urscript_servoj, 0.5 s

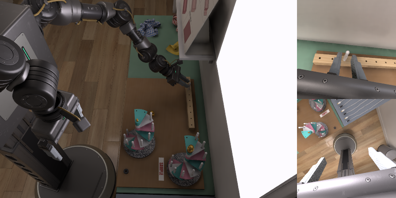R joints 154 14 -125 127 -40 41 -158, 368 -118 575, 0 0 -100, 0 -100 0, 110. L joints 41 55 -92 68 12 -19 93, 602 531 89, 78 10 -62, 13 -99 0, 24. Torso joints 921. Base. Camera 651 -323 1140, -17 54 -82, 96 29 -1
servoj([2.6957, 0.2464, -2.1776, 2.2175, -0.6919, 0.7198, -2.7519]) # right
rq_move(0) # right
servoj([0.7200, 0.9528, -1.5979, 1.1882, 0.2156, -0.3381, 1.6159]) # left
rq_move(198) # left
set_torso([0.921])
set_base([0.000, 0.000, 0.0000])

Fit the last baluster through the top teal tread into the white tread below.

servoj([0.7210, 0.8956, -1.5871, 1.0782, 0.2013, -0.2852, 1.6239]) # left
rq_move(254) # left
set_base([0.000, 0.000, 0.0004])
